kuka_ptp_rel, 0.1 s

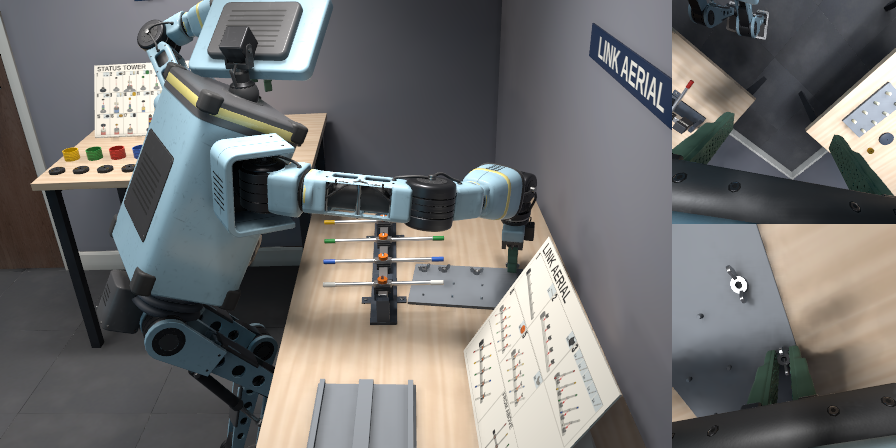R joints 114 43 -99 66 91 -76 66, 622 -371 787, 1 0 -100, 69 73 0, 14. L joints 43 116 25 126 135 -103 44, 290 355 1136, 0 0 -100, 0 100 0, 110. Torso joints 365. Base. Camera -296 -1437 1628, 36 81 -46, 90 -43 -7

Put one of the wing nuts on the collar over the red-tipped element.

R: PTP_REL {A1 1.05, A2 -0.81, A3 0.01, A4 3.15, A5 -0.13, A6 -0.45, A7 1.39}
R: GRIP(0.4)
L: PTP_REL {A1 -0.30, A2 0.12, A3 0.00, A4 0.12, A5 -0.06, A6 0.28, A7 0.04}
SET_torso({t1 1.2})
